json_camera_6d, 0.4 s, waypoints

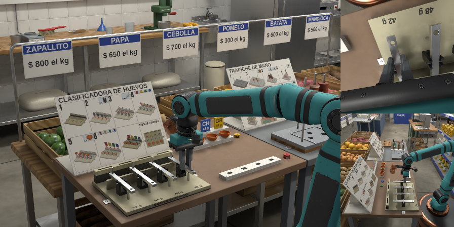R 53 182 1642, -2 94 34, -84 17 -52, 15. Camera 767, 0 -95 -32
{"arm": {"position": [0.053, 0.182, 1.642], "rotation": [0.550, 0.289, -0.784, -0.835, 0.171, -0.523], "gripper": 0.015}}

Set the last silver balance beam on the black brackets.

{"arm": {"position": [0.054, 0.167, 1.637], "rotation": [0.551, 0.279, -0.786, -0.834, 0.171, -0.524], "gripper": 0.000}}
